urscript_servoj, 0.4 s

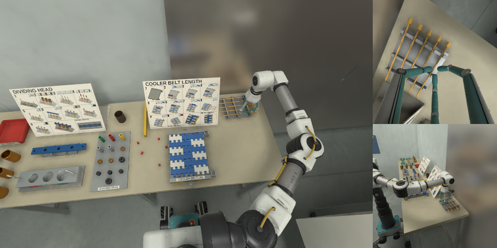R joints 82 53 -74 59 -100 90 3, 655 -433 57, 6 0 -100, -100 -3 -6, 16, tips 0 -15 200, 13 7 199, -12 7 199. Torso joints 365. Base. Head -6 60. Camera 70 -17 993, 49 -5 -87, -10 -99 -1
servoj([1.4244, 0.9233, -1.2944, 1.0221, -1.7397, 1.5685, 0.0458])
rq_move(232)
set_thumb([0.000, -0.015, 0.200])
set_index([0.013, 0.007, 0.199])
set_middle([-0.012, 0.007, 0.199])
set_torso([0.365])
set_base([0.000, 0.000, 0.0000])
set_head([-0.1003, 1.0504])

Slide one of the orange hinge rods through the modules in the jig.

servoj([1.3760, 0.9181, -1.2975, 1.0040, -1.7440, 1.5092, 0.0484])
rq_move(231)
set_middle([-0.013, 0.007, 0.200])
set_base([0.000, 0.000, -0.0001])
